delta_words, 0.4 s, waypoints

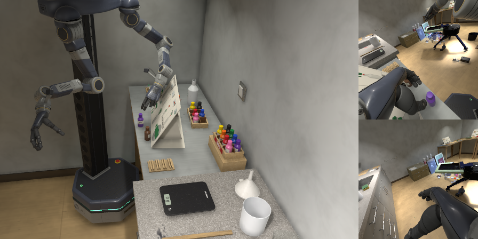R -513 827 1078, 65 64 -41, -53 0 -85, 96, tips 15 -12 123, 21 106 124, 4 106 125, -13 107 122, -28 104 102. L -149 920 1572, -37 93 6, 18 1 98, 39, tips 15 -20 124, 23 -74 125, 7 -74 125, -10 -40 66, -22 -39 59. Base. Camera 1067, 3 54 84, 100 -6 0

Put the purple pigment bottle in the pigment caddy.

R up 1 away 1 tipaway 0t500500500 L left 6 down 10 near 3 cw 1t500500500r500500500l500500500 B500500500
